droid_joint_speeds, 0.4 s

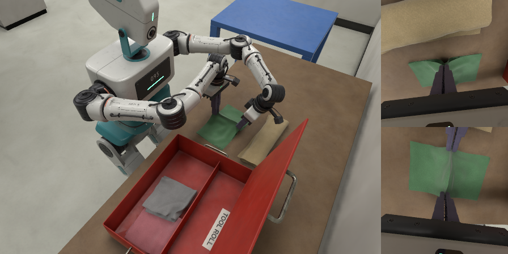R joints 99 -15 -86 80 94 -93 101, 347 157 56, 7 -1 -100, -9 -100 0, 3. L joints 98 21 -96 65 112 -107 -139, 478 146 56, -36 4 -93, -10 -99 0, 3. Torso joints 286. Base. Camera 711 -583 904, -36 54 -76, 82 57 1

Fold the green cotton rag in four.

[0.02, 0.00, 0.03, 0.00, 0.02, -0.02, 0.00, 0.98, 0.03, -0.01, 0.01, -0.01, 0.02, -0.03, 0.00, 0.96, 0.003, 0.000, 0.000, 0.000]
